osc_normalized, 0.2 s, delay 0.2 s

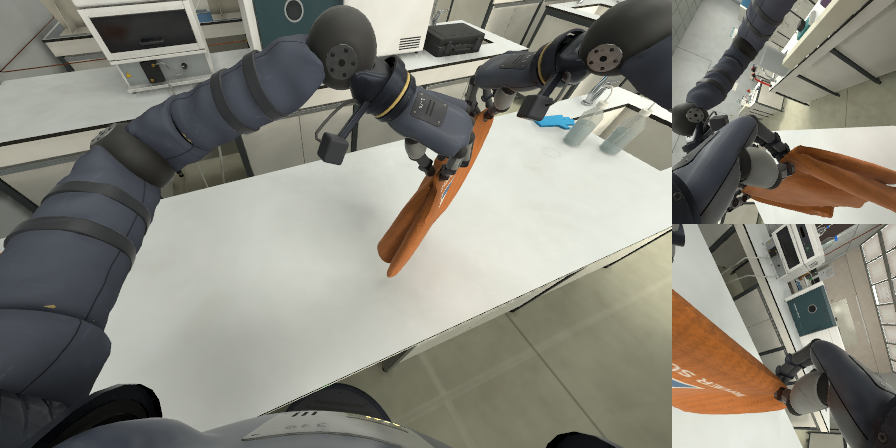R 627 -232 407, 40 -18 -90, 67 73 15, 2, tips 13 37 124, 25 52 124, 10 55 128, -13 47 122, -27 49 109. L 448 -122 406, 33 -30 -89, 37 91 -17, 1, tips 15 -37 125, 20 -54 126, 6 -53 127, -13 -47 122, -28 -49 109. Base. Head 5 52. Camera 126 6 668, 61 6 -79, 9 -100 0

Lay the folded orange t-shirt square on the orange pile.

[0.000, 0.000, 0.000, 0.000, 0.000, 0.000, 1.00, 0.000, 0.000, 0.000, 0.000, 0.000, 0.000, 0.000, 0.000, 0.000, 0.000, 0.000, 0.000, 0.000, 0.000, 0.000, 0.000, 0.000, 0.000, 0.000, 0.000, 0.000, 1.00, 0.000, 0.000, 0.000, 0.000, 0.000, 0.000, 0.000, 0.000, 0.000, 0.000, 0.000, 0.000, 0.000, 0.000, 0.000, -0.021, 0.001, -0.199, 0.000, 0.000]
